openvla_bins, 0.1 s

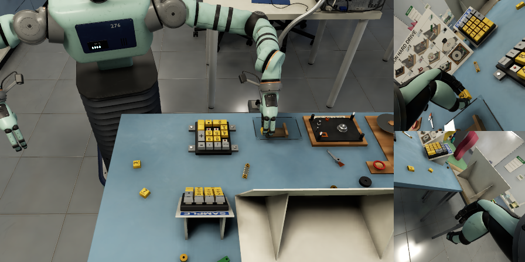R -482 27 868, 3 71 70, 52 59 -62, 32, tips 13 17 105, 18 62 105, 3 62 106. L 209 -6 972, 2 72 69, -7 -69 72, 16, tips 13 -24 104, 17 -53 106, 3 -53 105. Base. Camera 1575, 0 -69 -72

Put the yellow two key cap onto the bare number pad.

128 128 128 128 128 128 102 128 128 128 128 128 128 128 128 128 119 126 130 128 146 147 6 128 128 128 128 128 128 128 128 128 128 128 128
